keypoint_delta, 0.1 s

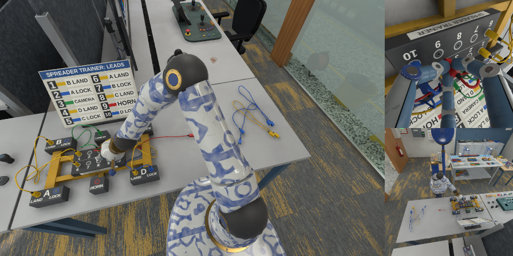R -374 692 345, -61 78 15, -72 -62 30, 6, tips 0 -7 145, 12 6 145, -11 5 146. Base. Camera 1585, 0 81 58, 100 0 0

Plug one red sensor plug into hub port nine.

R500508498498498507506505504t500502499i482496490m520497489 B500500500
